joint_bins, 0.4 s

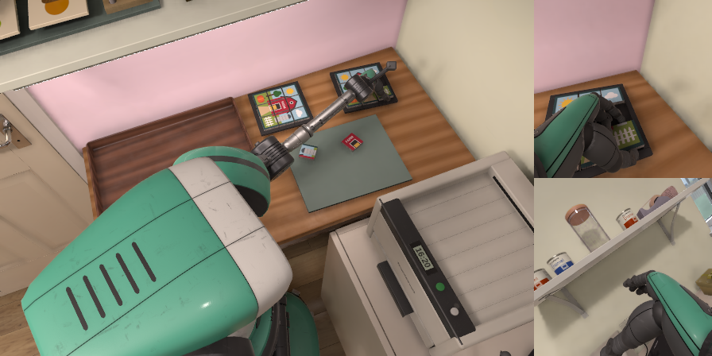R joints 13 9 3 134 26 -52 66, 518 -148 378, 60 78 -15, 79 -56 26, 96, tips 15 -12 123, 21 106 124, 4 106 125, -13 107 122, -28 104 102. L joints 20 34 28 63 0 -51 83, 485 720 31, 61 5 -79, 17 -98 7, 31, tips 16 -14 124, 15 -76 125, 7 -45 63, -10 -43 56, -22 -42 51. Torso joints 325. Base. Camera 152 -181 1096, -4 50 -87, 100 -4 -7

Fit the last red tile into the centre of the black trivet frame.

128 128 128 128 128 128 128 255 128 128 128 128 128 128 128 128 128 128 128 128 128 128 128 116 122 135 160 123 107 135 109 127 133 128 128 121 128 128 129 135 128 130 132 128 130 131 128 128 128 128
